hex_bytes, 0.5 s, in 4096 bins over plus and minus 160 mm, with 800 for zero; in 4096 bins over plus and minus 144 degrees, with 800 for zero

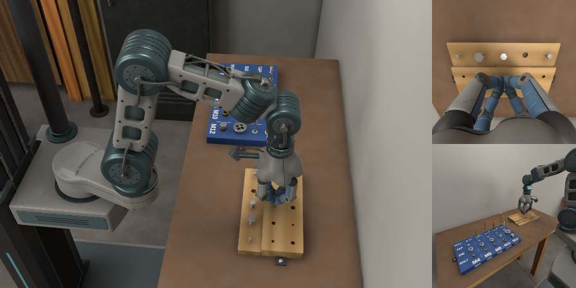R 122 919 733, 0 100 0, 78 0 63, 0, tips 0 -8 157, 9 0 157, 0 10 157, -9 0 157. Base. Camera 980, -1 71 70, 100 2 0

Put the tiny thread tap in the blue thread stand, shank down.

B677AD5EF800800800FFF800800800800800800800800800800800800800800800
